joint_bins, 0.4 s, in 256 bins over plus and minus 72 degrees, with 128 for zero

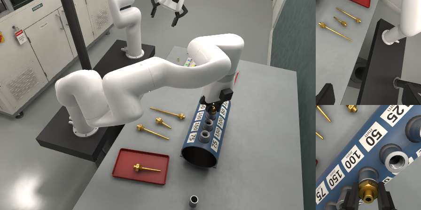R joints -47 57 94 82 -58 98 -90, 627 -266 211, 0 0 -100, 78 63 0, 26. L joints 34 -19 -6 111 35 83 -42, 346 24 372, -22 -56 -80, -88 -24 41, 89. Camera 594 -856 818, -20 65 -73, 95 30 0

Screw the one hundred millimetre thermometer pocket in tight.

127 118 118 130 138 119 213 1 128 128 128 128 128 128 128 255
